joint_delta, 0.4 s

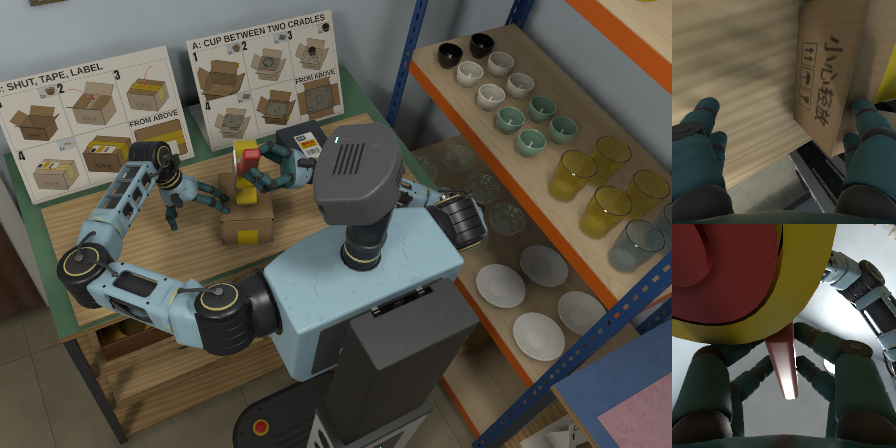R joints 24 41 -45 123 -30 21 -28, 405 42 307, 19 93 32, -88 31 -36, 15, tips 19 -18 130, 19 14 130, -19 17 130, -19 -14 131. L joints 71 43 -77 88 -82 80 -68, 493 137 89, -13 -37 -92, -30 -87 39, 112, tips 19 69 130, 19 -66 131, -19 -66 131, -19 69 130. Torso joints 680. Base. Camera -367 389 1278, 47 -37 -80, -47 -87 12

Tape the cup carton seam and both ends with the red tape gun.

R463509474561444476439485t500530484i499463476m499460473r499539472 L501496494501490500507491t500493503i500500500m500499500r500493503 B500500500
